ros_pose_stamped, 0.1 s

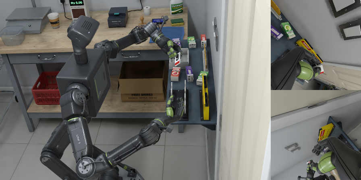R 501 -141 208, 5 84 53, 62 39 -68, 27, tips 15 26 125, 24 68 126, 7 67 126, -10 40 66, -21 39 59. L 471 152 257, 42 -90 -12, -66 -40 63, 0, tips 15 -38 124, 24 -52 125, 6 -53 125, -10 -42 56, -22 -42 51. Base. Camera 707 -1403 1188, -24 78 -58, 97 22 -10
right_pose: {position: {x: 0.5008, y: -0.1415, z: 0.2075}, orientation: {x: -0.462, y: -0.138, z: -0.299, w: 0.823}}
right_gripper: {position: 0.0267}
right_thumb: {thumb_x: 0.0150, thumb_y: 0.0259, thumb_z: 0.1245}
right_index: {index_x: 0.0240, index_y: 0.0678, index_z: 0.1256}
right_middle: {middle_x: 0.0066, middle_y: 0.0673, middle_z: 0.1256}
right_ring: {ring_x: -0.0099, ring_y: 0.0405, ring_z: 0.0659}
right_little: {little_x: -0.0213, little_y: 0.0385, little_z: 0.0591}
left_pose: {position: {x: 0.4713, y: 0.1516, z: 0.2571}, orientation: {x: 0.731, y: -0.164, z: 0.407, w: 0.523}}
left_gripper: {position: 0.0000}
left_thumb: {thumb_x: 0.0152, thumb_y: -0.0379, thumb_z: 0.1241}
left_index: {index_x: 0.0240, index_y: -0.0524, index_z: 0.1249}
left_middle: {middle_x: 0.0059, middle_y: -0.0528, middle_z: 0.1250}
left_ring: {ring_x: -0.0101, ring_y: -0.0421, ring_z: 0.0561}
left_little: {little_x: -0.0219, little_y: -0.0416, little_z: 0.0509}
base: {forward: 0.0000, left: 0.0000, turn_left: 0.000}

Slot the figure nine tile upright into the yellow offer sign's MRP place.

right_pose: {position: {x: 0.5008, y: -0.1413, z: 0.2075}, orientation: {x: -0.462, y: -0.138, z: -0.299, w: 0.823}}
right_gripper: {position: 0.0271}
right_thumb: {thumb_x: 0.0151, thumb_y: 0.0255, thumb_z: 0.1247}
right_index: {index_x: 0.0241, index_y: 0.0679, index_z: 0.1256}
right_middle: {middle_x: 0.0066, middle_y: 0.0673, middle_z: 0.1257}
right_ring: {ring_x: -0.0100, ring_y: 0.0406, ring_z: 0.0655}
right_little: {little_x: -0.0206, little_y: 0.0387, little_z: 0.0587}
left_pose: {position: {x: 0.4733, y: 0.1518, z: 0.2551}, orientation: {x: 0.736, y: -0.181, z: 0.404, w: 0.512}}
left_thumb: {thumb_x: 0.0163, thumb_y: -0.0475, thumb_z: 0.1206}
left_index: {index_x: 0.0226, index_y: -0.0479, index_z: 0.1239}
left_middle: {middle_x: 0.0054, middle_y: -0.0477, middle_z: 0.1229}
left_ring: {ring_x: -0.0106, ring_y: -0.0417, ring_z: 0.0567}
left_little: {little_x: -0.0212, little_y: -0.0407, little_z: 0.0516}
